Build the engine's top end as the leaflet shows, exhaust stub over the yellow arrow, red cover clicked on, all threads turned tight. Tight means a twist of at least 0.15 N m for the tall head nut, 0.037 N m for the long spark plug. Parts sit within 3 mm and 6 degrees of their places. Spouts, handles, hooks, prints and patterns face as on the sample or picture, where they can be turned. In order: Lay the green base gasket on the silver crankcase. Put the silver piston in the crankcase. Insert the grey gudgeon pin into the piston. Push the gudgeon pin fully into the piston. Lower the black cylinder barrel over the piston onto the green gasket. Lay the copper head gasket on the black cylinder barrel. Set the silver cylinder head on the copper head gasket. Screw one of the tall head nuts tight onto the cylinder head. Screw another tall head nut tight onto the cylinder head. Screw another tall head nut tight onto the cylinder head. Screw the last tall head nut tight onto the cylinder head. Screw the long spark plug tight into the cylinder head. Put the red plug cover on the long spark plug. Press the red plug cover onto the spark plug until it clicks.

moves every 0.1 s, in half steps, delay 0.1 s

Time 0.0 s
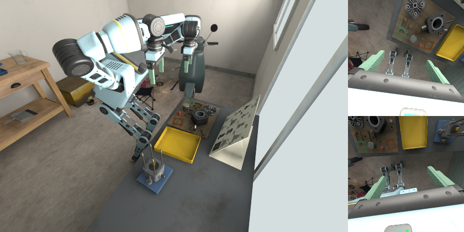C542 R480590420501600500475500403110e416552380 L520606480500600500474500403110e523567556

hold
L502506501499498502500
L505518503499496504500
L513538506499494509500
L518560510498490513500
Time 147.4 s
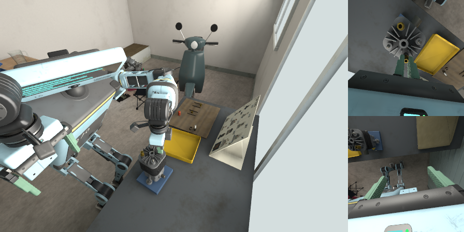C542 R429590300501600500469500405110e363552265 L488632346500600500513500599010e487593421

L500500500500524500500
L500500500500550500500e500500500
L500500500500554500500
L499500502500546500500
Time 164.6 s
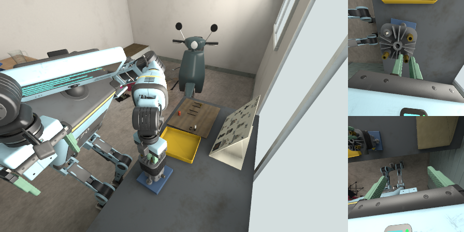C542 R429590300501600500469500405110e363552265 L481631334500600500582500443018e475572411

hold
hold
hold
L500500500500526500500
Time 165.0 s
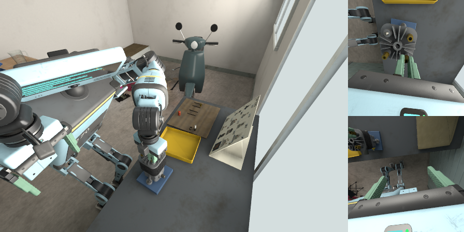C542 R429590300501600500469500405110e363552265 L481631334500600500582500443010e476572411

L500500500500568500500
L500500500498598499500e511518502
L500500500500608500500
L500500500500610500500e511520502
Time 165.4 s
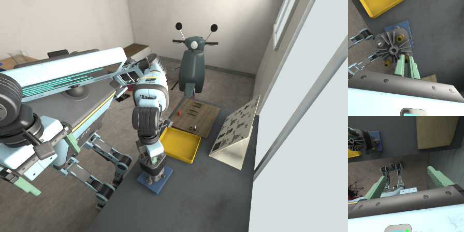C542 R429590300501600500469500405110e363552265 L481631334500600500542500409010e477575412

L502500501500610500500
L502500501500608500500e509518501
L502500501500608500500
L500500500500610500500e507518500
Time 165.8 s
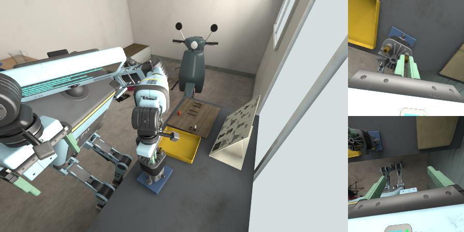C542 R429590300501600500469500405110e363552265 L481631334500600500463500407010e479579412

L500500500500610500500
L502500501500610500500e506514499
L502500501500608500500
L502500501500608500500
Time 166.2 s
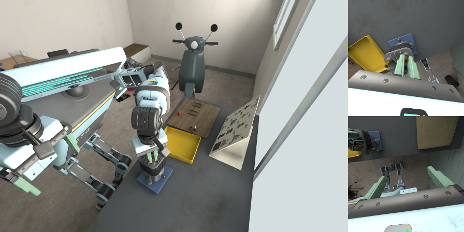C542 R429590300501600500469500405110e363552265 L481631334501600500407501463010e481583411

L502500501500610500500e504512498
L502500501500610500500
L502500501500610500500
L502500501500610500500e503512495
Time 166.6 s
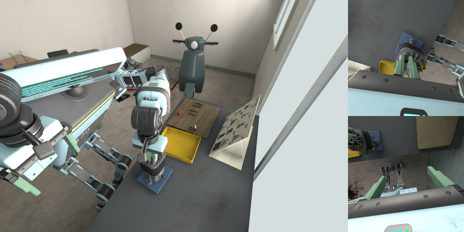C542 R429590300501600500469500405110e363552265 L481631334501600500409501541010e482586411

L502500501500610500500
L502500501500610500500e503510499
L502500501500608500500
L502500501500610500500e502510497
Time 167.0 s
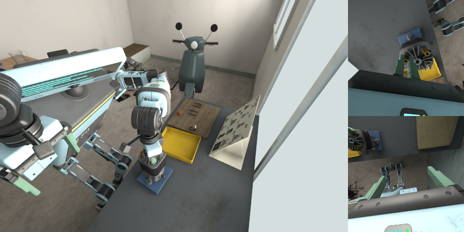C542 R429590300501600500469500405110e363552265 L481631334501600499468501595010e483589411

L502500501500610500500
L502500501500610500500e501506498
L502500501500610500500
L502500501500608500500
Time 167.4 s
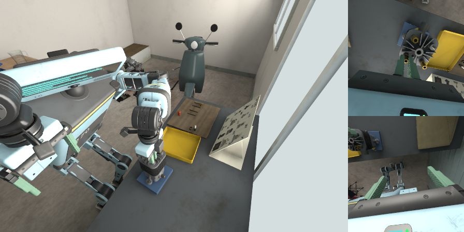C542 R429590300501600500469500405110e363552265 L481631334500600499547501588010e483591411

L502500501500608500500e501506496
L502500501500584500500
L502500501500542500500
L502500501500512500500
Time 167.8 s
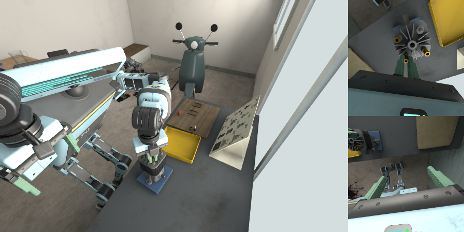C542 R429590300501600500469500405110e363552265 L481631334500600499592500540010e483593410

hold
hold
L500500500500500500500
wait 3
L502500501500498500510
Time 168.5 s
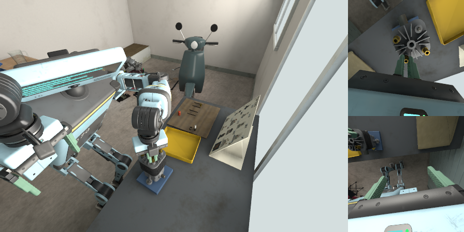C542 R429590300501600500469500405110e363552265 L481631334500600499593500538010e483593410

L502500501500498500508
hold
hold
L498500499500484500500
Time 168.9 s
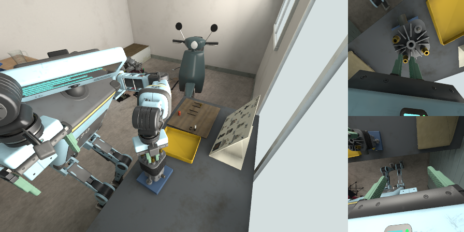C542 R429590300501600500469500405110e363552265 L481631335500600499592500538018e483593410

L498500499500442500500
L500500500500406500500
L500500500500394500500e499490502
L500500500500392500500
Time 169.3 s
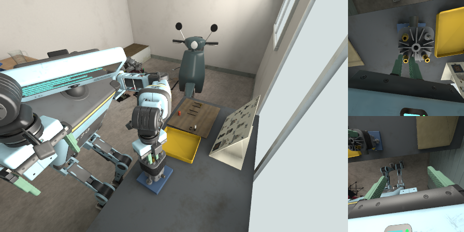C542 R429590300501600500469500405110e363552265 L481631334500600499564500577018e483593410

L500500500500392500500e497484501
L500502500500392500500
L500500500500390500500
L500500500500392500500e497488501
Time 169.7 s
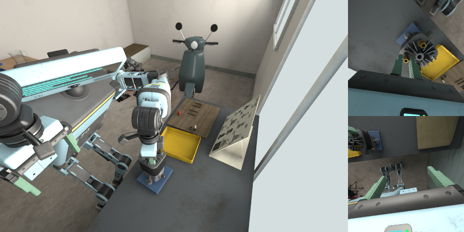C542 R429590300501600500469500405110e363552265 L481631334501600499489501599018e483590411

L500500500500392500500
L500500500500390500500
L500500500500390500500e497490501
L500500500500392500500
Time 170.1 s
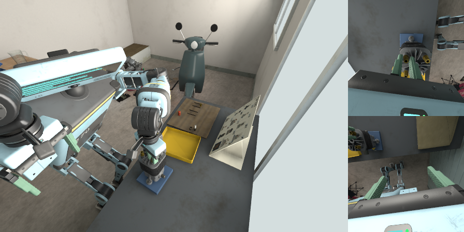C542 R429590300501600500469500405110e363552265 L481632334501600500421501561018e482589411

L500500500500392500500e495482504
L500500500500392500500
L500498500500390500500
L500500500499392502500e496484499
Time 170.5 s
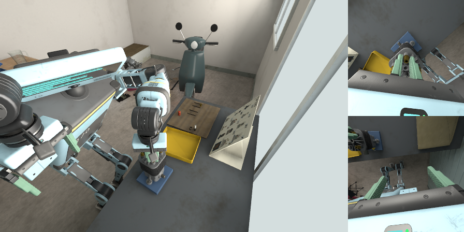C542 R429590300501600500469500405110e363552265 L481631334501600500401501485018e481585411

L500500500499392502500
L500500500500390500500
L500500500500390500500e494484498
L500500500500392500500
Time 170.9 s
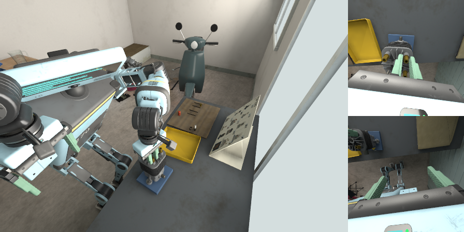C542 R429590300501600500469500405110e363552265 L481632334500600500442500418018e481583411

L500498500500392500500e492478502
L500500500500392500500
L500500500500392500500
L500502500500392500500e490480500
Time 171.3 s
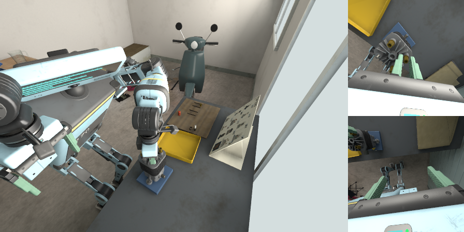C542 R429590300501600500469500405110e363552265 L481632334500600500528500404018e479578412

L500500500500392500500
L500498500500408500500
L500500500500448500500
L500500500
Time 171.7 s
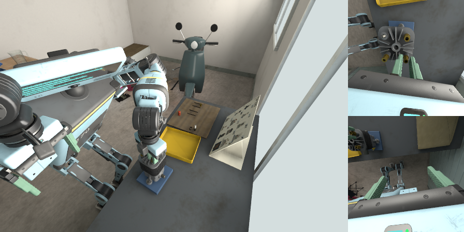C542 R429590300501600500469500405110e363552265 L481632334500600500578500438018e477575412

hold
L500500500500500500482
L500500500
hold
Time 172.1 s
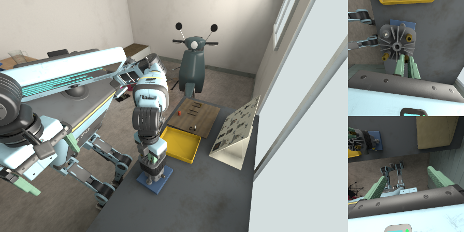C542 R429590300501600500469500405110e363552265 L481632334500600500580500440011e477574412

hold
L500500500500518500500e499498502
L500500500500558500500
L500500500500594500500
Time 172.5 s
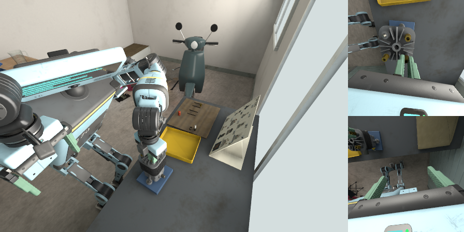C542 R429590300501600500469500405110e363552265 L481632334500600500567500426010e477575412

L500500500500606500500e509518501
L500500500500608500500
L500500500500608500500
L500500500499610502500e507516500
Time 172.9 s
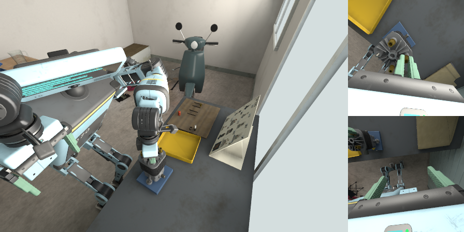C542 R429590300501600500469500405110e363552265 L481632334500600500504500400010e479578412

L500500500499610502500
L500500500500608500500
L500500500500608500500e506516502
L500500500499608502500
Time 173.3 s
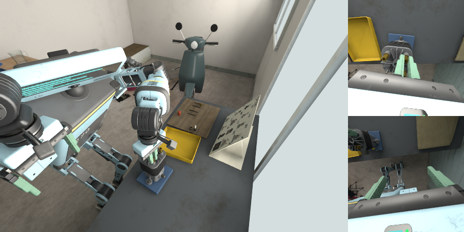C542 R429590300501600500469500405110e363552265 L481632334501600500430500428010e481582411

L502500501500608500500
L502500501500598500500e504512501
L502500501500570500500
L502500501500546500500
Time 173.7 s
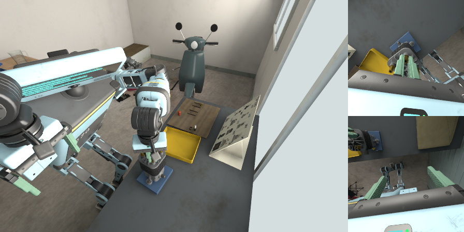C542 R429590300501600500469500405110e363552265 L481632334501600500400501494010e482586411

L502500501500538500500
L502500501500536500500
L502500501500534500500
L502500501500546500500e501500503
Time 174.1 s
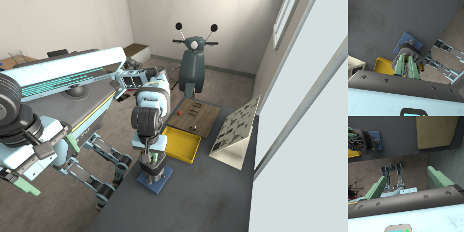C542 R429590300501600500469500405110e363552265 L481632334501600500402501522010e482587411

L502500501500574500500
L502500501500598500500
L502500501500606500500e503510499
L502500501500608500500
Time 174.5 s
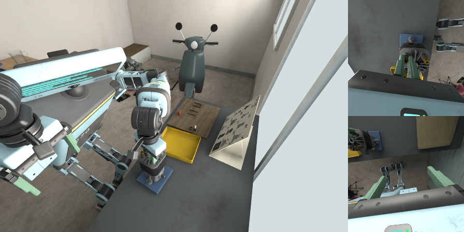C542 R429590300501600500469500405110e363552265 L481632334501600499431501572010e482589411

L502500501500608500500
L502500501500608500500e502510497
L502500501500610500500
L502500501500608500500e501506496
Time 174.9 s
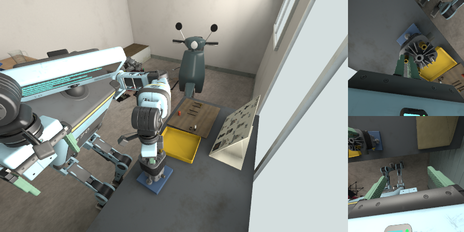C542 R429590300501600500469500405110e363552265 L481632334500600499504501600010e483591411

L502500501500608500500
L503500499500608500500e500504500
L503500499500608500500
L503500499500592500500
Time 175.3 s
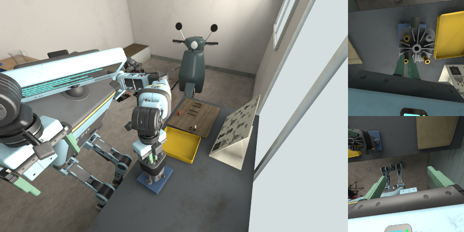C542 R429590300501600500469500405110e363552265 L481632334500600499575500567010e483593410

L503500499500552500500
hold
hold
L500500500500500500500
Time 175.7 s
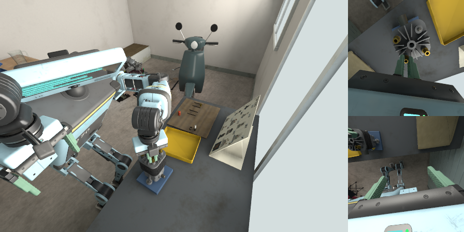C542 R429590300501600500469500405110e363552265 L481632334500600499592500538010e483594410

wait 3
L500500500500500500510
L500500500500500500508
hold
hold
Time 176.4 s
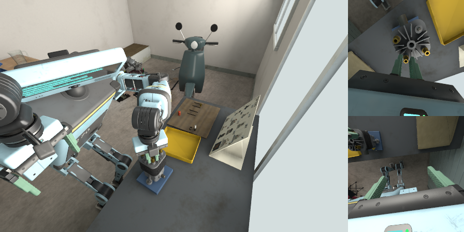C542 R429590300501600500469500405110e363552265 L481632334500600499592500538018e483594410

hold
L500500500500472500500
L501500498500428500500
L503500499500402500500e499492502
L500500500500396500500
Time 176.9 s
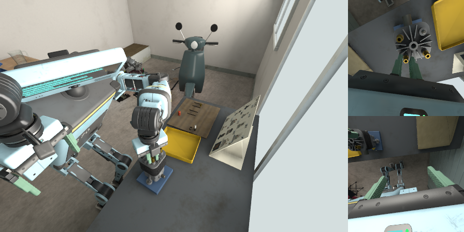C542 R429590300501600500469500405110e363553265 L481632334500600499580500560018e483594410

L500500500500394500500
L500500500500394500500e498490499
L500500500500394500500
L500500500500394500500e498486503
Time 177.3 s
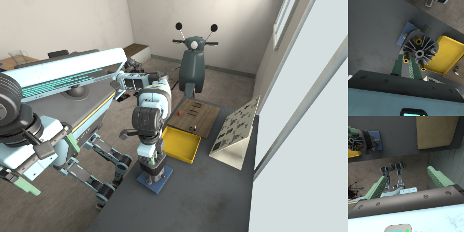C542 R429590300501600500469500405110e363552265 L481632334500600499506501600018e483592411

L500502500500394500500
L500500500500394500500
L499500502502394501500e497490501
L500500500502394501500
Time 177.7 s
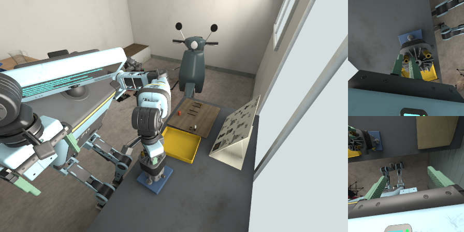C542 R429590300501600500469500405110e363552265 L481632334501600499441501581018e483590411

L500500500500394500500e497488501
L500500500500394500500
L500498500500394500500e496484502
L500500500500396500500
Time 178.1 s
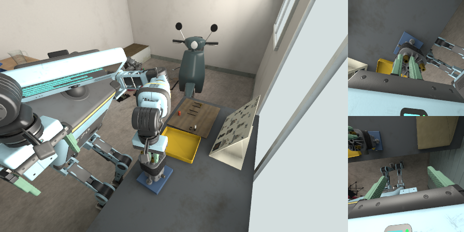C542 R429590300501600500469500405110e363553265 L481632334500600500401500515018e482588411

L500500500500422500500
L500500500500464500500
hold
L500500500500500500482
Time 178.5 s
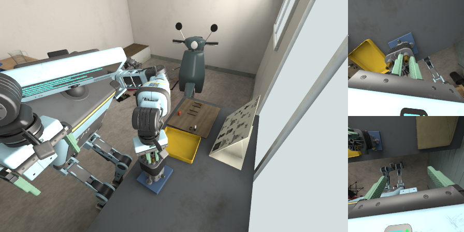C542 R429590300501600500469500405110e363552265 L481632334500600500408500461018e482586411

hold
hold
hold
hold
L502500501500524500500
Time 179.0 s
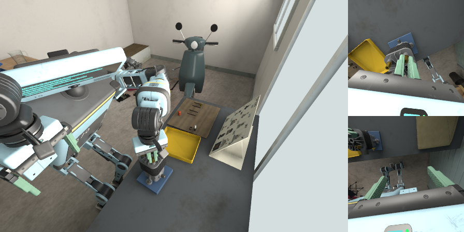C542 R429590300501600500469500405110e363552265 L481632334500600500408500461010e482586411

L502500501500560500500e501504498
L502500501500584500500
L502500501500592500500
L502500501500592500500e503510499
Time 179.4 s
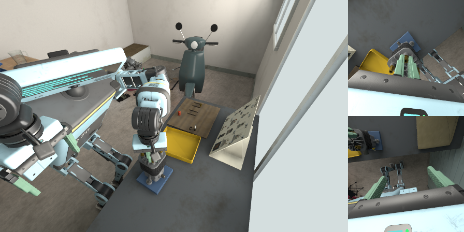C542 R429590300501600500469500405110e363552265 L481632334500600500400500497010e482587411

L502500501500592500500
L502500501500592500500e502506501
L502502501500592500500
L502502501500592500500
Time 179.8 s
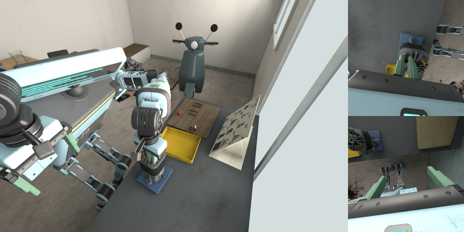C542 R429590300501600500469500405110e363552265 L481632334500600500421500561010e482589411

L502502501500592500500e502506501
L502502501500586500500
L502500501500578500500
L502500501500562500500
